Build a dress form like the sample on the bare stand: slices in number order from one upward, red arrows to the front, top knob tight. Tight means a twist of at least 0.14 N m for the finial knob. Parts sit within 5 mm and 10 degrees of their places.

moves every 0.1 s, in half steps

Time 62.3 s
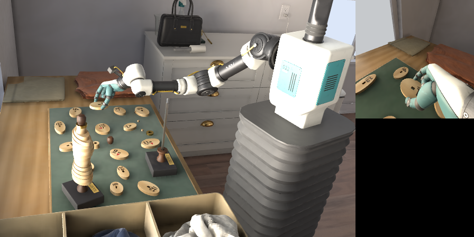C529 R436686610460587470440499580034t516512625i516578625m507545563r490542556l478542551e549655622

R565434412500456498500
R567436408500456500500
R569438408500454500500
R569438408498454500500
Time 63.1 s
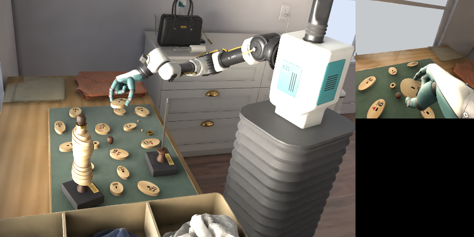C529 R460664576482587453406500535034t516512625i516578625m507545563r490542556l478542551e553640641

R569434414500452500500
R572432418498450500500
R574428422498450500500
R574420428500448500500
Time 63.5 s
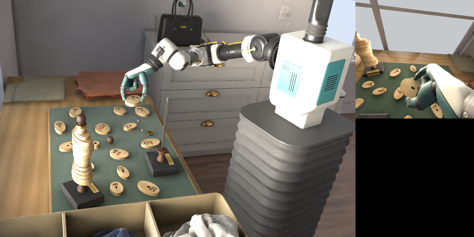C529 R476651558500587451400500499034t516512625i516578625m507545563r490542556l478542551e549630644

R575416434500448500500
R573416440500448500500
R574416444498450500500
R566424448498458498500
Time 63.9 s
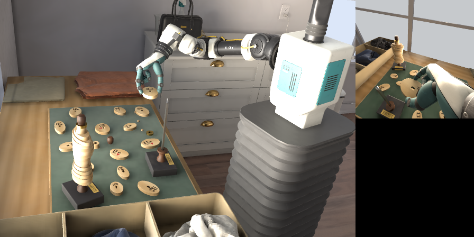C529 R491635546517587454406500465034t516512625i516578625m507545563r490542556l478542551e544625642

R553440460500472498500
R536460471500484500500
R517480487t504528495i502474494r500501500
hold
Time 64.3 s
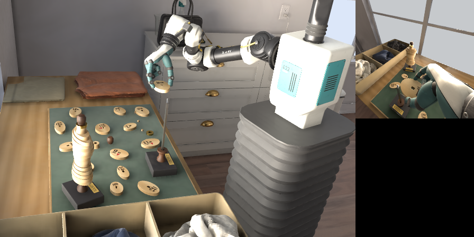C529 R498627540523587457412500453034t516512625i516578625m507545563r490542556l478542551e538633632

R502496498
hold
hold
hold
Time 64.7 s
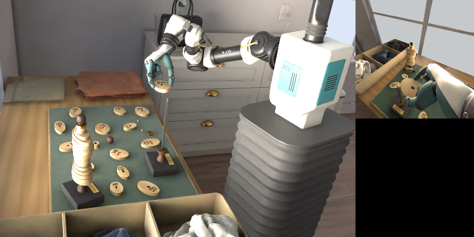C529 R498627540523587456412500453034t518512625i515578625m507545563r490543556l478542551e538634632

Rt501528495
hold
R502498494
hold
hold
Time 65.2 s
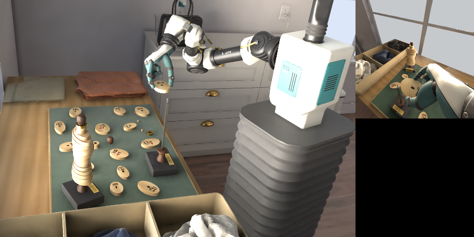C529 R498627540523587456412500453034t518512625i515578625m507545563r490543556l478542551e538635631

Rt500528495
hold
hold
hold
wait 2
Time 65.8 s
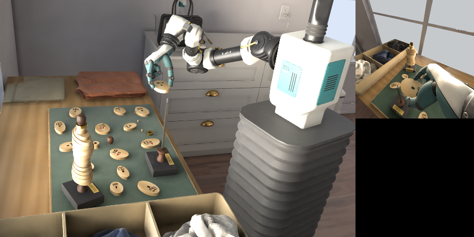C529 R498627540523587456412500453034t516513625i515578625m507545563r490543556l478542551e538635631

hold
hold
R512496477500494500500
R523496458500488500500
R531498441
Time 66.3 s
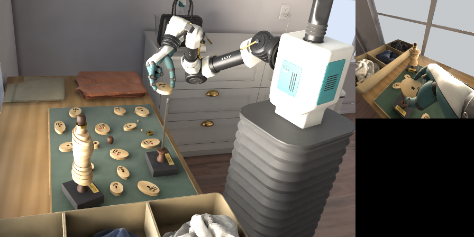C529 R500627537525587457413500450034t516513625i515578625m507545563r490543556l478542551e536643621

R529498441
R525500458500498500500
R516502479
R508504495
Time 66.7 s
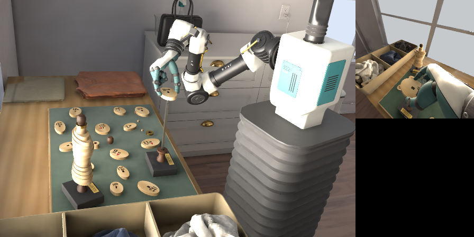C529 R504628528526587458415500448034t516513625i515578625m507545563r490543556l478542551e536655598

R504502500
R502500498
hold
hold
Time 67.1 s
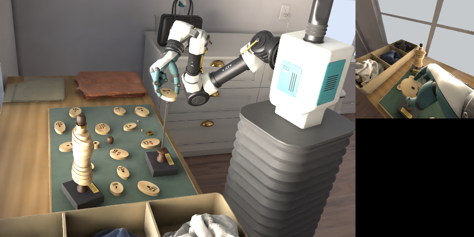C529 R504629528526587458415500448034t516513625i515578625m507545563r490543556l478542551e537656596

hold
hold
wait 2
R504498500
hold
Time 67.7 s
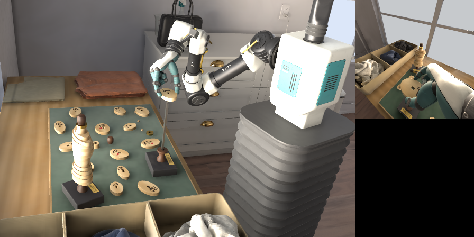C529 R504629528526587458415500448034t516513625i515578625m507545563r490543556l478542551e537656597

hold
hold
Rt501527495i503473494
R504500500
R504502500
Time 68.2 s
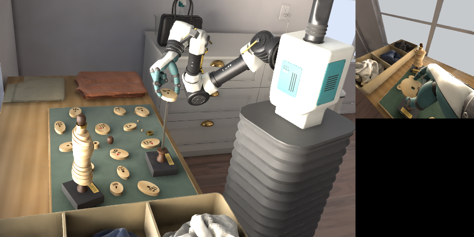C529 R504629529526587458415500448034t516513625i515578625m507545563r490543556l478542551e537656597

R504502498
R502502498
R502502498
R502504498
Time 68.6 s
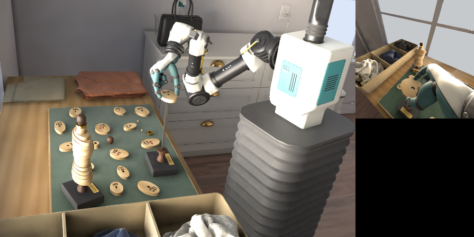C529 R504631529526587458415500448034t515513625i516578625m507545563r490543556l478542551e538657598

R504504498
R504506498
R504506498
R504506498
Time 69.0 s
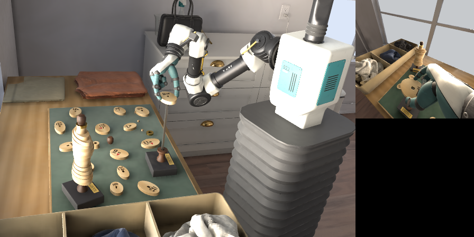C529 R504632529526587458415500448034t515513625i516578625m507545563r490543556l478542551e539658598

hold
hold
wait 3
R504498498500506500500
R504502498500510500500
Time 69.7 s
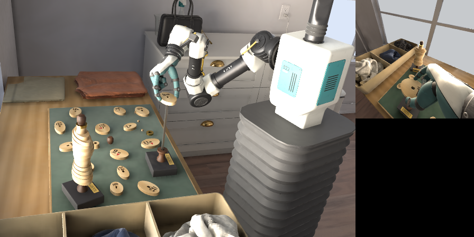C529 R504633529525587457414500449034t515513625i516578625m507545563r490543556l478542551e540659598

R504508498500510500500
R504512498
R504522498
R502536500
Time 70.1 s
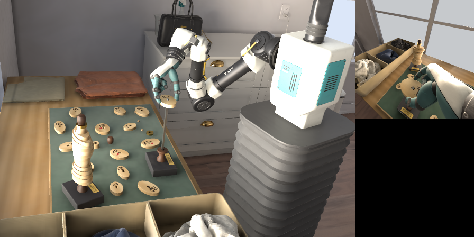C529 R504635528524587456412500453034t515513625i516578625m507545563r490543556l478542551e543662595

R502560500
R504578498
R504596498
R504604498
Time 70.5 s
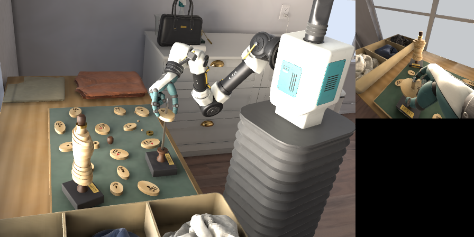C529 R504650528524587456412500452034t515513625i516578625m507545563r490543556l478542551e554669598

R504608500
R504606498
R504598498
R504586498
